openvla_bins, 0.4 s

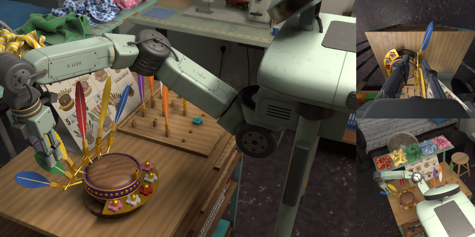R -318 88 983, 7 73 68, -90 -24 35, 30. Base. Camera 874, 1 -83 -56

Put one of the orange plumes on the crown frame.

119 130 106 128 128 128 64 128 128 128
